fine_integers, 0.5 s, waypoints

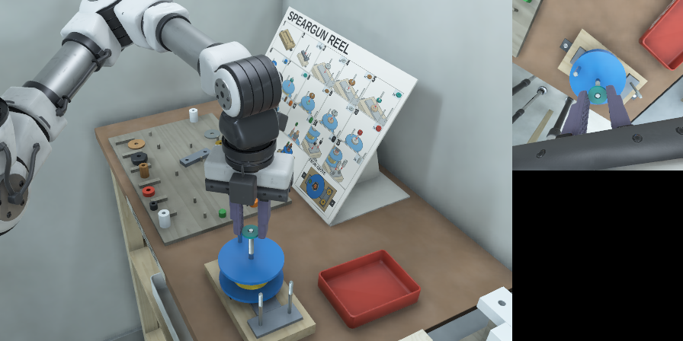R 535 -195 1003, 1 1 -100, 62 -79 0, 25. Base. Camera 191 -638 1503, 51 64 -58, 78 -62 0
53497,-19542,100311,-29693,-10243,-236,2483,0,0,0

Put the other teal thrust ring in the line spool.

53514,-19566,95744,-29686,-10242,-232,1541,5,1,-1
